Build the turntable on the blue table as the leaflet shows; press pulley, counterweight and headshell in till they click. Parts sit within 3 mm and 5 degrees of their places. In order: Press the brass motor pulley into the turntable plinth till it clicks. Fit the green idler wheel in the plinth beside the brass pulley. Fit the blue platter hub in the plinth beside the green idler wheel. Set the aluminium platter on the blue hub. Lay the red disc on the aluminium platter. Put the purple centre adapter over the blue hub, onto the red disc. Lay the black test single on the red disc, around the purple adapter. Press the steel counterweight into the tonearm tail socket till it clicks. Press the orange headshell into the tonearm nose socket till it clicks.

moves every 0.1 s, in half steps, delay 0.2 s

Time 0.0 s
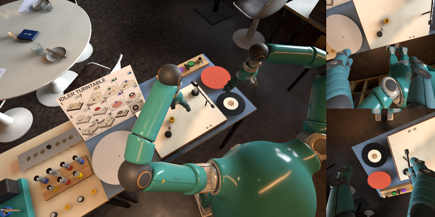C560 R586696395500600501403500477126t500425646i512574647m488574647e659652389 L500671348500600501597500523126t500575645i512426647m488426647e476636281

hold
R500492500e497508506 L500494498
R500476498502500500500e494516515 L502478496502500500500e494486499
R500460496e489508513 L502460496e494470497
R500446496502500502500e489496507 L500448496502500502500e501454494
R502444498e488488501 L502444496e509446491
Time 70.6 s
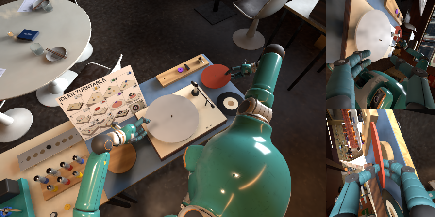C560 R593750461409541506541591497000t500492644i512506645m488508644e619667420 L470694342551564557543423548044t500531645i512470647m488470646e438671236

R498442500501502524500
R498430500502500518500
R500438500
R500460500
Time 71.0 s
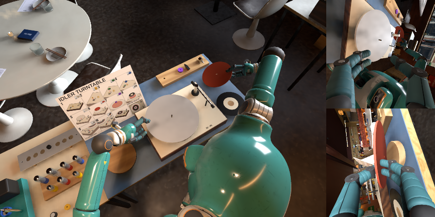C560 R593741461403524507524597498000t500491645i512505644m488507643e621670419 L470694342551564557543424548044t500531645i512470647m488470646e438671236

R500484500t500528482i500483492
hold
hold
R500478500
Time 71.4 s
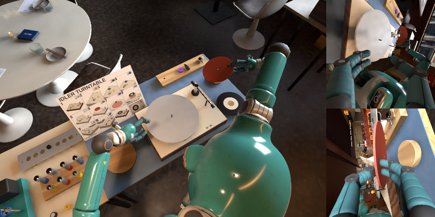C560 R593732461402521507521598499000t500491645i512505644m488507643e622663418 L470694342551564557543423548044t500531645i512470647m488470646e438671236

R502452498498500502500
R502426498
R498410496500498502500
R484406486500492502500t500529481m500488495
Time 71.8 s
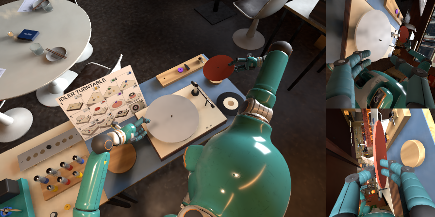C560 R593727461402521507521598498000t500491645i512505644m488507643e623658417 L470694343551564557543424548044t500531645i512470647m488470646e438671236

R469414473500486504500
R447440460500476504500
R430466448498468502500
R421486443498466502500
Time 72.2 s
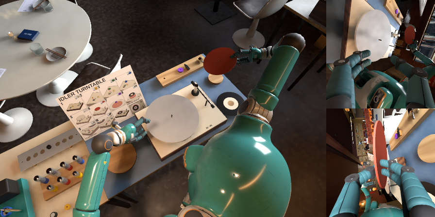C560 R589708458402519502519598500000t500491644i512505644m488507643e625643410 L470694342551564557543424548044t500531645i512470647m488470646e438671236

R419494443500466502500
R419496441500464502500
R419496439498464502500
R420500439498466502500
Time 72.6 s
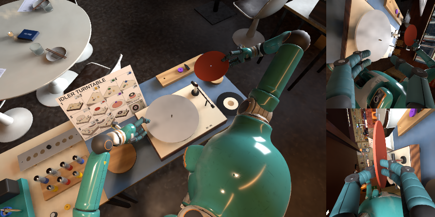C560 R572703445404518477518598504000t500491644i512505644m488507643e625638407 L470694342551564557543424548044t500531645i512470647m488470646e438671236

R420502439500466502500t500529480i500484493m500488496
R420502437500464500500
R422502434500466500500
R424504432500466500500
